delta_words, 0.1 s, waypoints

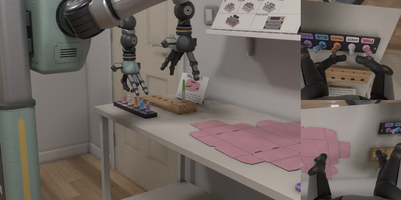R 123 242 1450, 0 100 0, -57 0 82, 126, tips 0 -73 145, 23 103 129, 0 72 147, -23 103 129. L -94 371 1727, 1 100 -3, -55 3 83, 20, tips 0 20 129, 23 -102 129, 0 -18 131, -23 -103 129. Base. Camera 448, 0 23 97, 100 1 0

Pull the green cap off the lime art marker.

R right 9 down 9 away 59 tipright 1 close 23t500513500i500500500m500487500r500500500 L right 5 up 29 tipnear 5 ccw 3 tipright 6 open 1t500500500i500500500m500500500r500500500 B500501500
